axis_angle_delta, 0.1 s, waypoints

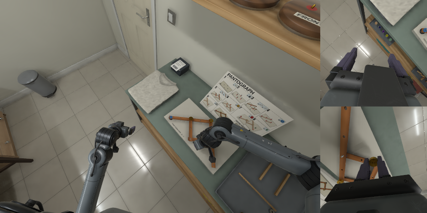R 374 -188 101, 0 0 -100, -58 82 0, 24. L 369 261 157, 47 2 -88, 1 -100 -2, 94. Base. Camera 220 14 860, 42 10 -90, 23 -97 0

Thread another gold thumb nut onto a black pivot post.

right position: 3.2 2.9 0.0; rotation: -0.01 0.01 1.00 10.8; gripper: 0.0
left position: 0.0 0.0 0.0; rotation: -0.95 -0.01 -0.30 0.1
base: 0.0 0.0 0.0
